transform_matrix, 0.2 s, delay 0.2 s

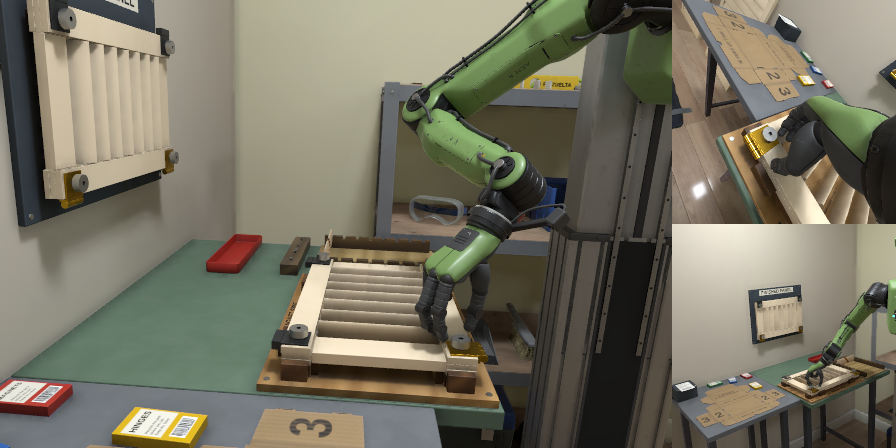R 277 -405 66, -1 1 -100, 52 -85 -2, 38, tips 15 21 124, 24 74 125, 6 73 125, -10 40 66. Base. Camera 950 -539 364, -97 -6 -23, -7 100 4
matrix: 0.854 0.520 -0.005 0.277 0.520 -0.854 0.015 -0.405 0.003 -0.015 -1.000 0.066; gripper: 0.038; thumb: 0.015 0.021 0.124; index: 0.024 0.074 0.125; middle: 0.006 0.073 0.125; ring: -0.010 0.040 0.066
base: 0.000 0.000 0.000

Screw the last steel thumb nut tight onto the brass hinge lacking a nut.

matrix: 0.851 0.525 -0.004 0.304 0.525 -0.851 0.011 -0.401 0.002 -0.011 -1.000 0.067; gripper: 0.037; thumb: 0.015 0.020 0.124; index: 0.024 0.073 0.125; middle: 0.006 0.072 0.125; ring: -0.010 0.041 0.066
